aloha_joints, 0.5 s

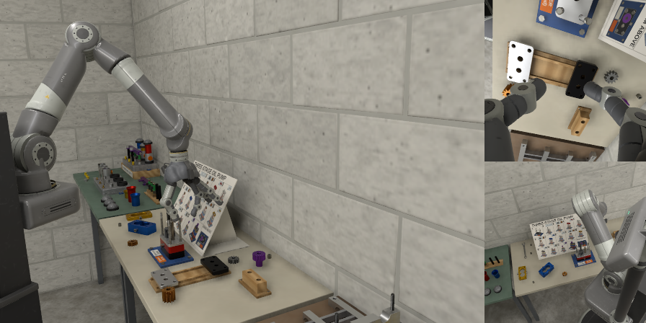R joints -2 32 -50 124 24 44 -64, 379 -301 196, -2 -5 -100, 94 -34 0, 48, tips 0 -37 175, 30 125 157, 0 35 178, -30 124 157. Torso joints 868. Base. Camera -707 -1123 645, 86 47 -21, 48 -88 -3
[-0.035, 0.552, -0.879, 2.172, 0.419, 0.772, -1.115, 0.31, 0.000, -0.037, 0.175, 0.030, 0.125, 0.157, 0.000, 0.035, 0.178, -0.030, 0.124, 0.157, 0.868, 0.000, 0.000, 0.000]

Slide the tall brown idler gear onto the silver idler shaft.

[0.319, 0.589, -0.733, 2.272, 0.624, 0.604, -1.446, 0.32, 0.000, -0.037, 0.175, 0.030, 0.125, 0.158, 0.000, 0.034, 0.178, -0.030, 0.124, 0.157, 0.867, 0.000, 0.000, 0.000]
